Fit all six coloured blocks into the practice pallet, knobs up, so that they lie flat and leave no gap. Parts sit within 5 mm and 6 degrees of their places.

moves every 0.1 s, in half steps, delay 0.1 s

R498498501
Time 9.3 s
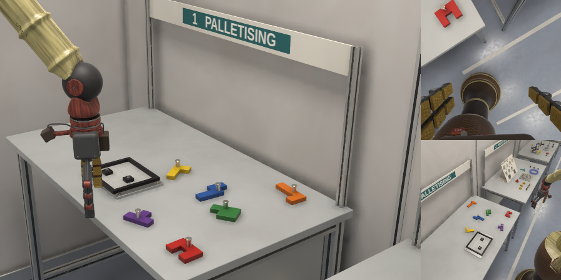C522 R432661544500600500515500401132e359518559

B502500500
B506501500
B511501500
B516501500
R500498500 B522502500
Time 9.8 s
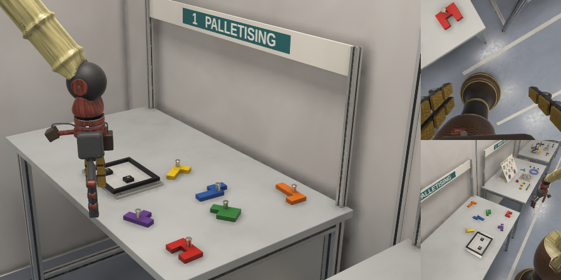C522 R435661545500600500515500401132e362518560

B527503500
B530503500
B534503500
B537503500
B539504500
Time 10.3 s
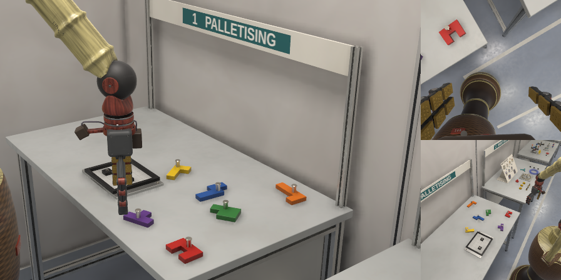C522 R453661549500600500515500401132e380518564

B540504500
B541504500
B541503500
B540503500
B538504500
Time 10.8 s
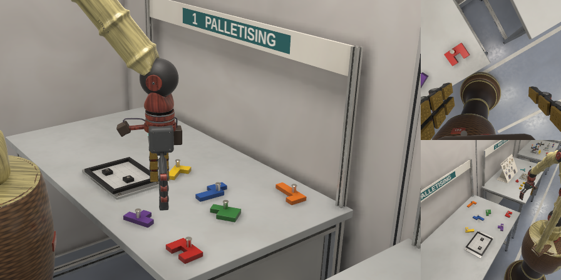C522 R475661554499600500515500401132e401518569

B535504500
B531503500
B527502500
B523502500
B519502500
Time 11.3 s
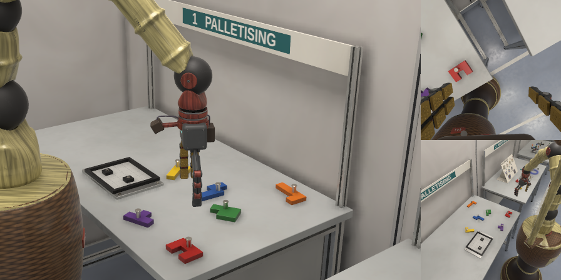C522 R491661558499600500515500401132e417518573

B513501500
B507501500
hold
hold
hold
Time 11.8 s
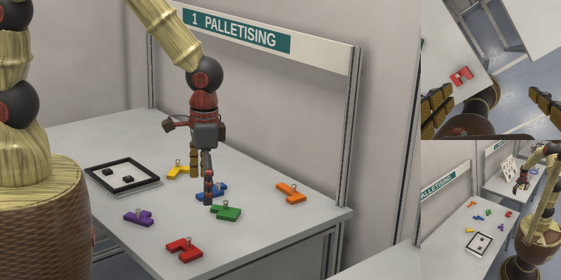C522 R494661559499600500515500401132e420518574

hold
hold
R499508502500502500460
R494518508500506500460
R490534522500512500460
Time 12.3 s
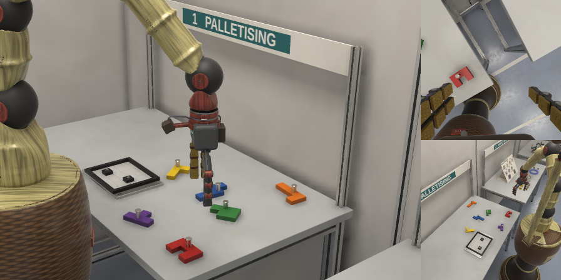C522 R494663560499600500513500401132e422519574

R487550535500520500500
R484564553499530498460
R482572566499538498460
R477578573502542499460
R476582576502544499460
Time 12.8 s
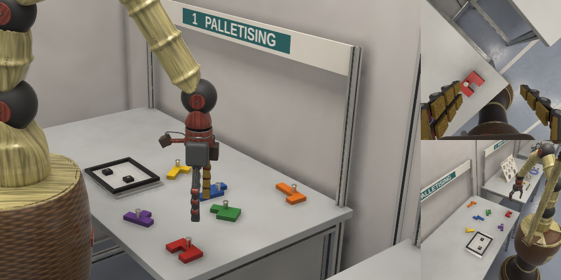C522 R491679572499600499487499401104e429524577

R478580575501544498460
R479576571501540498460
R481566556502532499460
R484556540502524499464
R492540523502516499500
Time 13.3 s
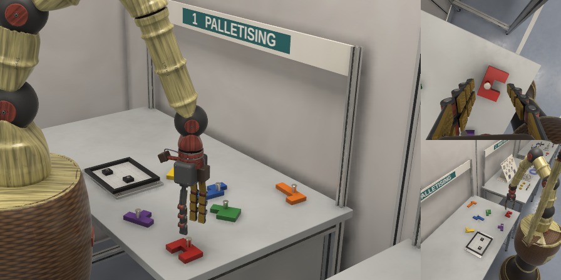C522 R485702591499600499451499413054e444536588

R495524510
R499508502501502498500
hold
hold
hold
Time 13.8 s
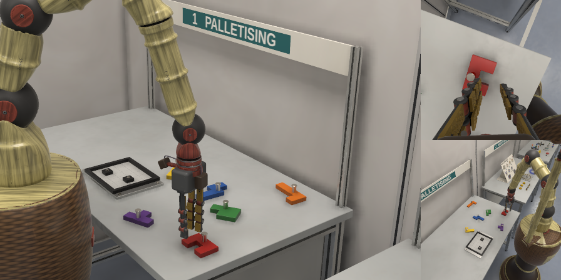C522 R485705593500600500448500415036e446539589

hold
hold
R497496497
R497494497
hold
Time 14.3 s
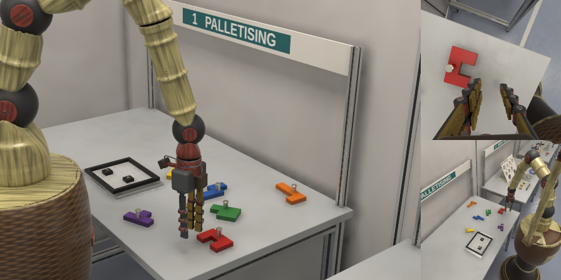C522 R485705593500600500448500415036e445539589

hold
hold
R502494501
R510488505
R525486514
R541486526
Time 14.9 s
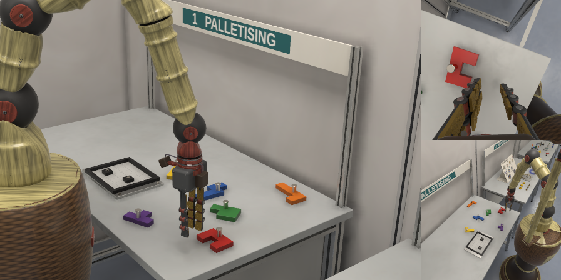C522 R487704594500600500448500415036e446538590

R556490536
R566496539
R559504537
R546508528
R528506517
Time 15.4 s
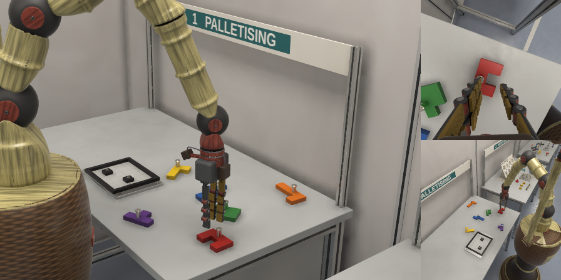C522 R501703603499600499448499415036e451542594

R512504507
R502502501
R499498498
R499496498
hold
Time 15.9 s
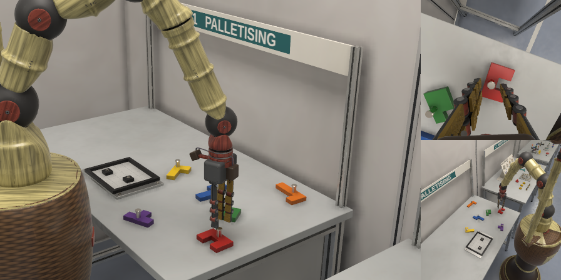C522 R505705606500600500448500415036e453545596

R499500498
R497508497
R496518495500500500472
R497526497
R499528496
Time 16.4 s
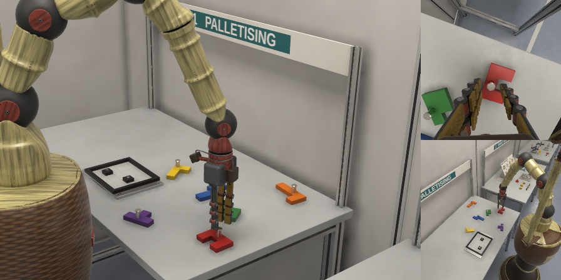C522 R505707605500600500448500415036e455546596

R499522498
R498514499
R495506497
hold
hold
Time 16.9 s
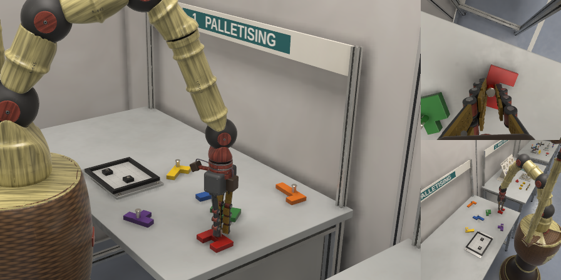C522 R505713605500600500448499415016e458550597

R494484502500496500500
R490470507500492500500
R477454521502480499500
R461444536502466499500
R441444555500450500500
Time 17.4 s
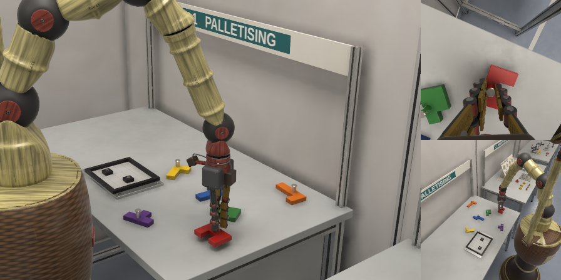C522 R502707609500600500458500409015e451543599

R428454569501436502500
R422474577501430502500
R419488580501426502500
R417496580501426502500
R419496580502426501500
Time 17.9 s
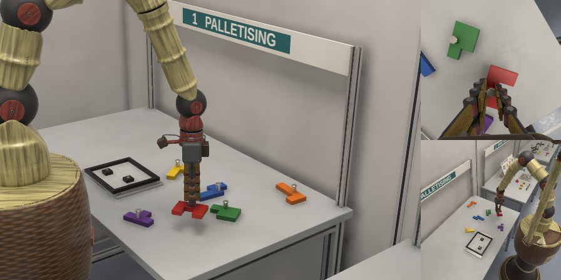C522 R481699629500600499519499402015e437536611

R417496580502424501500
R415496581502424501500
R418496582502424501500
R417498580501426502500
R417498580501426502500
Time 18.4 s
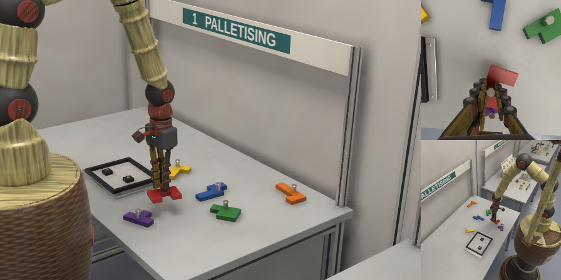C522 R459699651500600500578500438015e425534624

R418496582502424501500
R418496582502424501500
R415496581502426501500
R415496581502426501500
R418496582502424501500
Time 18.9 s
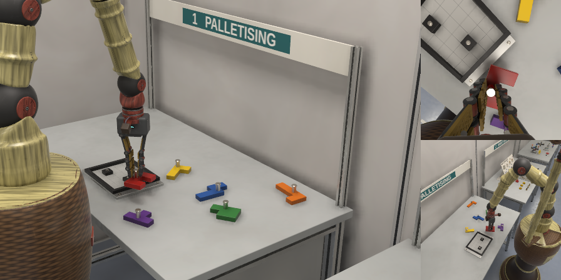C522 R437699673500600499600500503015e411535636

R418496582502424501500
R418496582502426501500
R421500579502428501500
R425504572502432501500
R438512560502446501500
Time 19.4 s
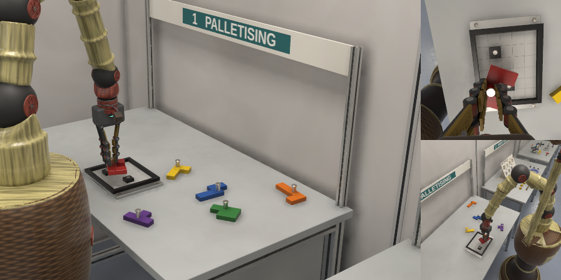C522 R417699693500600500579500562015e401538645

R455518544502460501500
R474518526501476502500
R487512512501488502500
hold
hold
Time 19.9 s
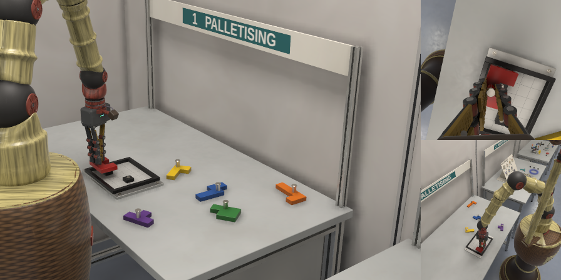C522 R406704703499600500554501584015e396543653

R499496498502500499500
hold
hold
hold
R499496496
R498498494
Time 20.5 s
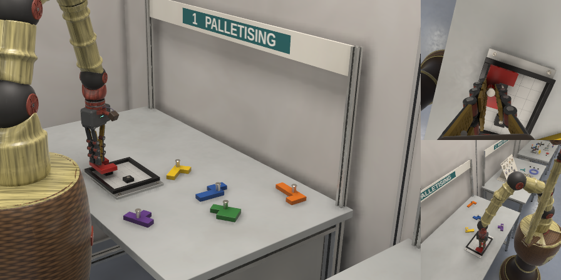C522 R406705703499600501554500584015e396543653

R498502494
R498506494
R499508496
R499508496
R499506496
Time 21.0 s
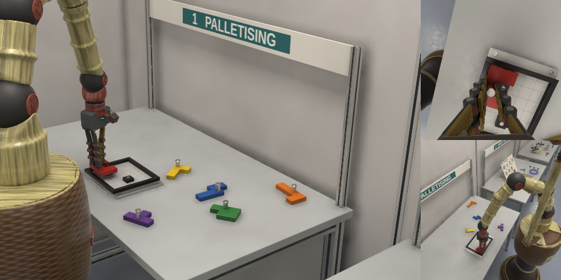C522 R407707703499600501554500584015e396545654

R499506496
R498506499
R498506499
R498506499
R498506499
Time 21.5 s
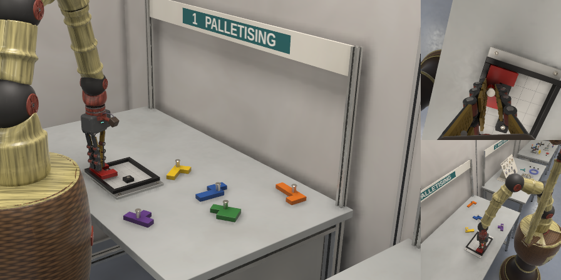C522 R406710703499600501554500584015e396546656

hold
hold
R499498496500500500510
R499498496500500500509
hold
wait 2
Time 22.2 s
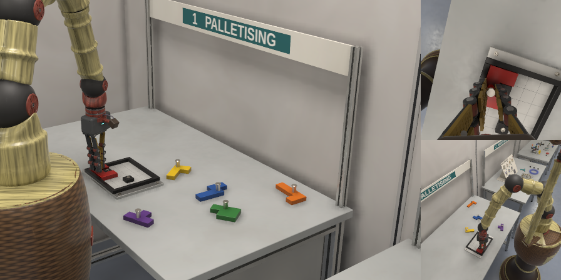C522 R406711703499600501554500584015e397547656

hold
R498496499500500500506
R498488499
R498476499500500500512
R499464498
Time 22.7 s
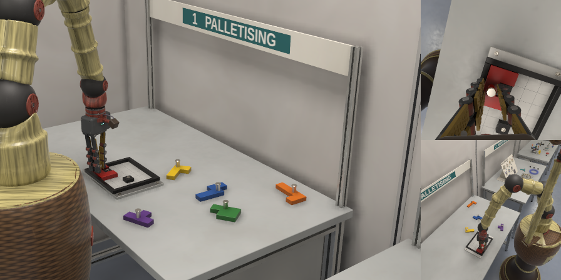C522 R406710703499600500554500584026e396546655

R501456498
R510458499500506500500
R522468504500514500500
R545480510500524500500
R567492516500536500500
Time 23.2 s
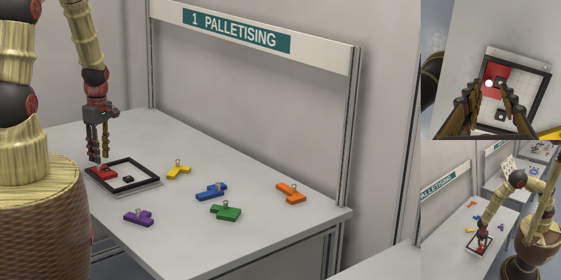C522 R409701703499600501558500581036e397541651

R587498519498548499500
R600496521498554499500
R605494524499558498500
R607496523501558498500
R607496523501558498500
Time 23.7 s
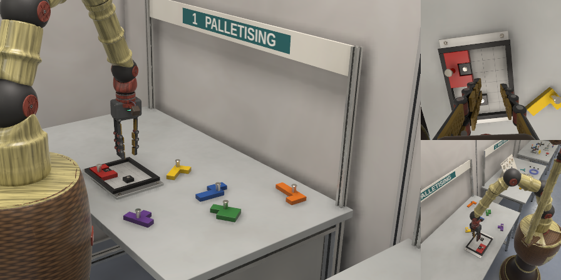C522 R436700710499600500590501543036e413547653

R605494524499558498500
R602498522499556498500
R596502522499554498500
R580508516501546498500
R560514514501534498500
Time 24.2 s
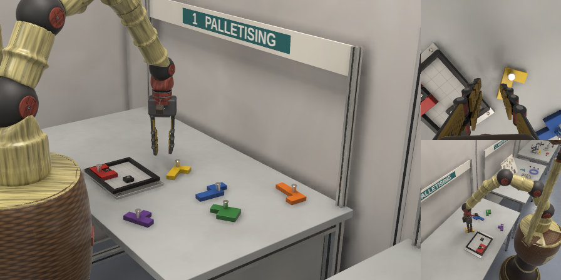C522 R464701717499600499600501491036e427556656

R535514506501520498500
R516510504501510498500
R504504499
hold
hold
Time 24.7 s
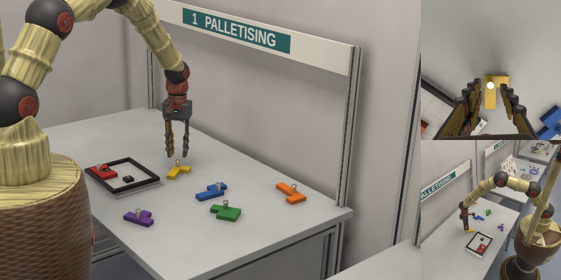C522 R472705719500600500597500478036e430560657

hold
hold
R498508499
R497520497500500500472
R497528497
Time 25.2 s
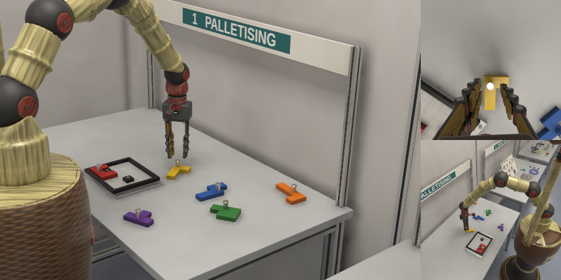C522 R471707719500600500598500478036e431561658

R498528499
R498522499
R497514497
hold
hold
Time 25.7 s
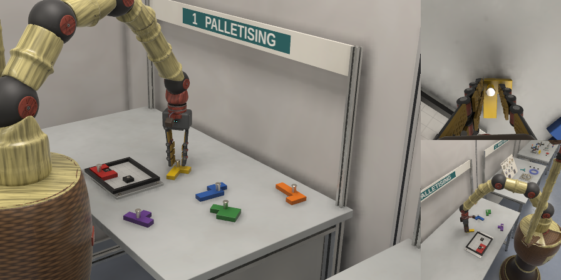C522 R471713719500600500598500478021e432565660

R499496498
hold
hold
R497484497500498500500
R492470494500492500500
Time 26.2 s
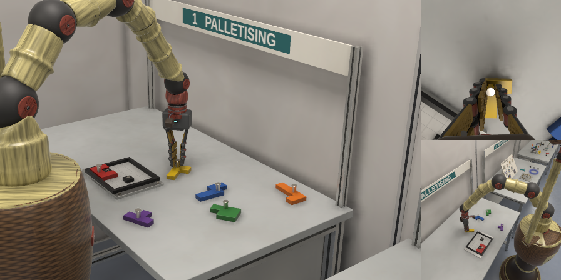C522 R471713718500600500598500478015e432565659

R483450486500480500500
R474438476500466500500
R466436470500450500500
R456446465498438501500
R451466460498432501500
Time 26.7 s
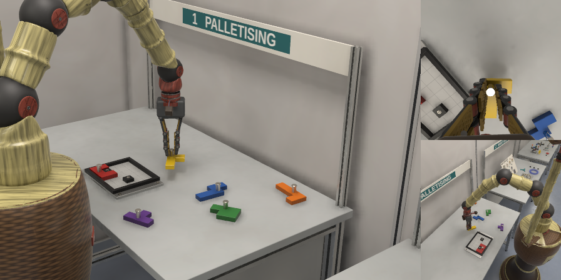C522 R465700713500600500600500509015e427554654

R451482460498430501500
R452492458498428501500
R452494458500428500500
R450494458500428500500
R450496456498426501500
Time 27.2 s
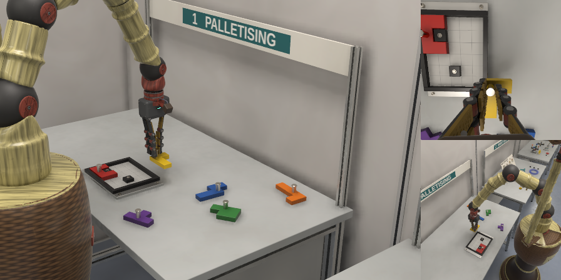C522 R451697702500600500567500574015e418543647

R450496458498426501500
R450496458500428500500
R450496458500428500500
R450496458499428502500
R450496456499428502500
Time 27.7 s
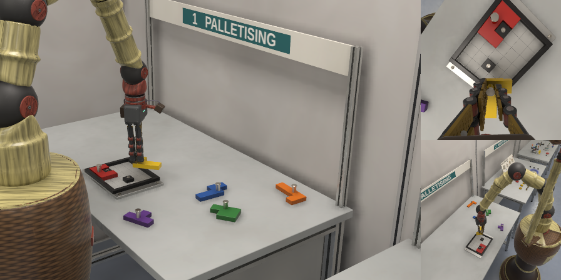C522 R439697692500600500511500599015e413539643

R452496458500428500500
R453504460500430500500
R455512461498436501500
R464522469498448501500e496508516
R473528479501460502500e502514520
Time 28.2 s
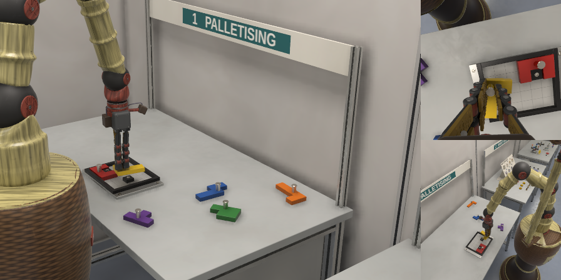C522 R426700680500600499446501584015e407536640

R483526486501476502500e506520519
R493518490500490500500e504518513
R496504495502496499500e502510508
Re502506506
hold
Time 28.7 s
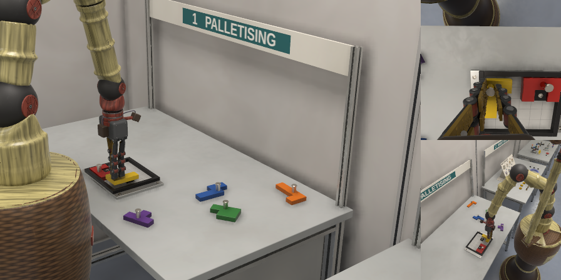C522 R424705679499600499436500577015e407539642

hold
R499498498
R499500498
R499502498
R499506496
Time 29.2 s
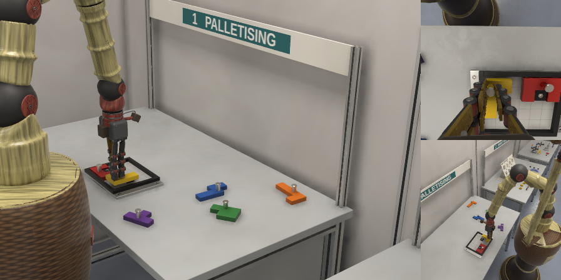C522 R424706679499600499436500577015e408539643

R499508496
R499508496
R498506499
R497506497
R497506497
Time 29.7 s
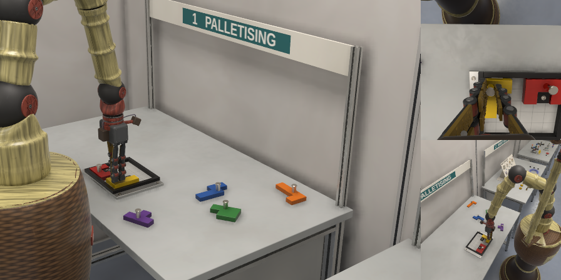C522 R424709678499600499436500577015e409542644

R499506496
R499504498
R499502498
hold
hold
R499496498
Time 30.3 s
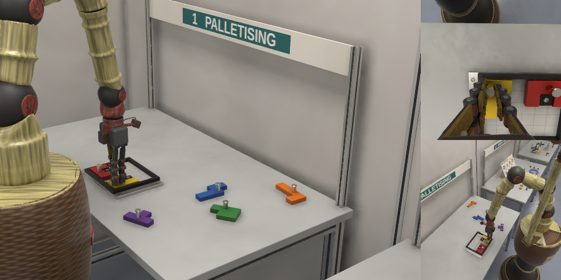C522 R424711678499600499436500577015e409543645

hold
hold
hold
R497496497500500500510
R497496497500500500509
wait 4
R499494498500500500504
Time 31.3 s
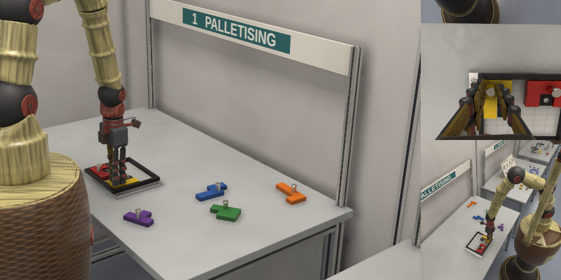C522 R424711678499600499436500577024e409543645

R499484498
R499472496500500500512
R500460492502502499500
R505456480499510498500
R516462462499520498500
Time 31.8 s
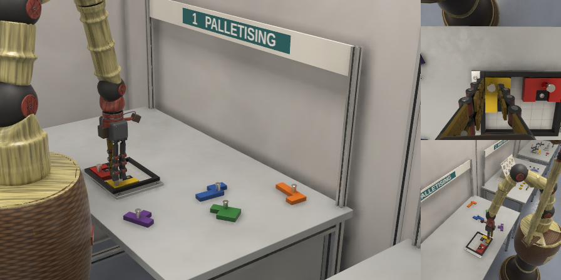C522 R425703677500600500438500579031e407537640

R526474440500532500500
R537488419500544500500
R545496404500552500500
R549498394500558500500
R548498392499558498500
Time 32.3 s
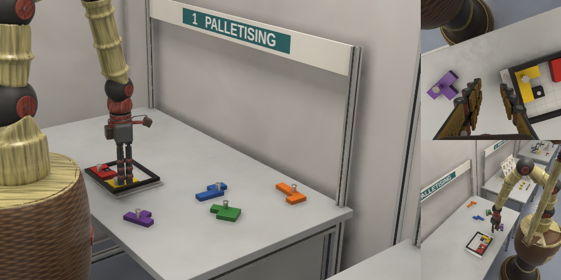C522 R436700655499600501476499597036e414532626

R547500395498556499500
R541506405498552499500
R534514424498542499500
R522518446498530499500
R512516469498516499500
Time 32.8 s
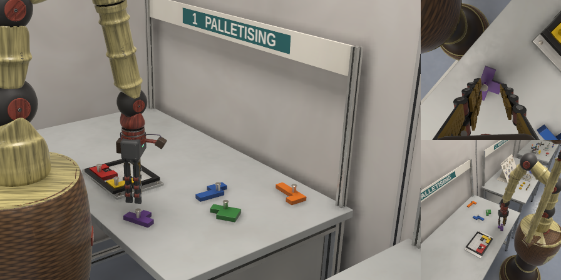C522 R446703633499600501519500598036e424533615

R504510486499506498500
R500504494499502498500
hold
hold
R499508496
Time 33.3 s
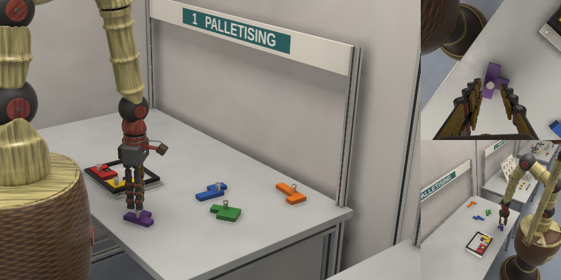C522 R447705631500600500522500598036e425534615

R499520496500500500472
R499528496
R499528498
R497522497
R497514497
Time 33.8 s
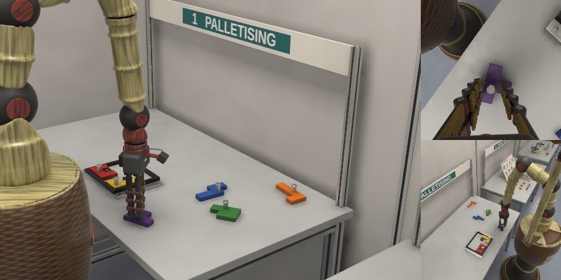C522 R447712631500600500522500598036e430539618

hold
hold
hold
hold
R497486503500504500500
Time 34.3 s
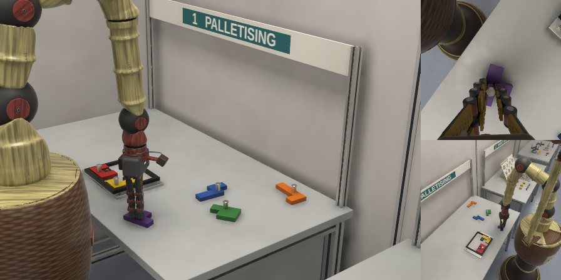C522 R447713631500600500522500598015e431541619

R494470508500508500500
R490452522500520500500
R483440536500534500500
R476440555500548500500
R471446571501562502500
